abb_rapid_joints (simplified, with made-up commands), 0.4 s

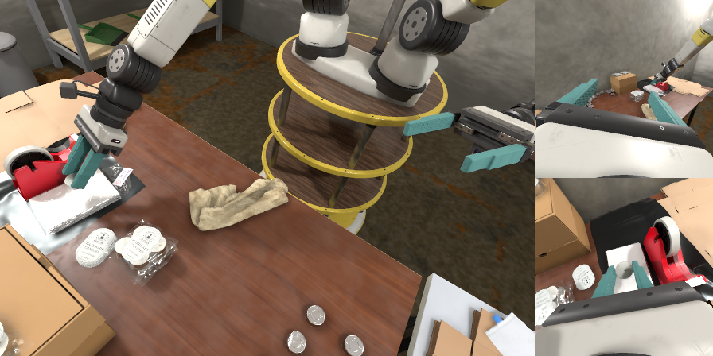R joints -9 61 -31 82 107 11 87, 857 -274 82, 66 -12 -74, -18 -98 0, 36. L joints 48 23 -5 135 90 82 0, 515 292 316, 82 -57 -7, -57 -78 -26, 110. Camera 974 244 586, -59 -31 -75, -59 80 13
T_ROB_R: MoveAbsJ [-9.3,61.2,-30.8,81.7,107.2,10.8,87.2], v10, fine, tool0;
T_ROB_R: g_MoveTo 36.1;
T_ROB_L: MoveAbsJ [47.7,23.4,-5.4,134.6,90.4,82.3,-0.5], v10, fine, tool0;
T_ROB_L: g_MoveTo 110.0;

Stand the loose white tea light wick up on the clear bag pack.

T_ROB_R: MoveAbsJ [-7.7,66.0,-30.7,76.8,108.8,11.2,86.9], v100, fine, tool0;
T_ROB_R: g_MoveTo 34.1;
